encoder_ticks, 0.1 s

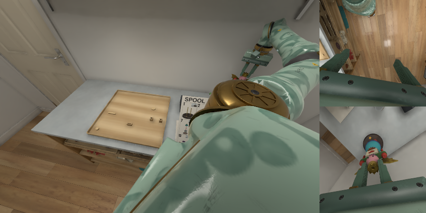R joints 96 121 -83 55 -136 119 165, 5 -799 267, -1 0 -100, 100 -2 -1, 26. L joints 136 61 -109 125 154 -115 99, 349 264 376, 0 0 -100, 0 100 0, 110. Torso joints 386. Base. Head -55 48. Camera 95 -65 601, 38 -55 -74, -82 -57 0
3138,3419,1105,2670,505,3399,3921,26,3597,2745,805,3469,3796,742,3175,110,386,0,0,2048,1423,2595

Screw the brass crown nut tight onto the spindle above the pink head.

3139,3421,1104,2677,503,3398,3926,41,3597,2745,805,3469,3796,742,3175,110,386,0,0,2048,1423,2595
